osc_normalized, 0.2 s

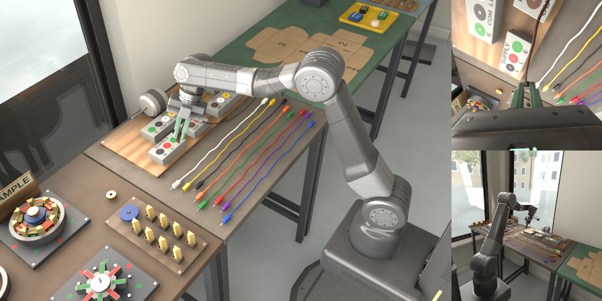R 669 167 941, 10 39 -91, -84 -46 -29, 11. Base. Camera -49 845 1839, 44 -55 -71, -80 -60 -3

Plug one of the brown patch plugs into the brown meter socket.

[0.009, -0.088, 0.022, -0.133, -0.132, 0.133, 1.00, 0.000, 0.000, 0.000]
